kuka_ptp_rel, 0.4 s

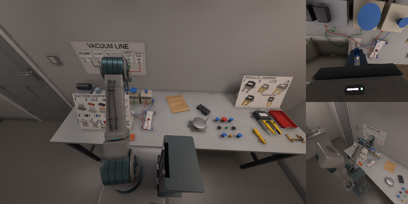R joints 82 47 9 70 -7 79 6, 180 -559 221, -7 26 -96, -98 -19 2, 14. Torso joints 599. Base. Head -87 48. Camera -72 71 788, 3 -66 -75, -100 -5 0

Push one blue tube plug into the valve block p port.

PTP_REL {A1 -5.67, A2 9.26, A3 -0.05, A4 -6.83, A5 3.44, A6 1.69, A7 7.79}
GRIP(0.1)
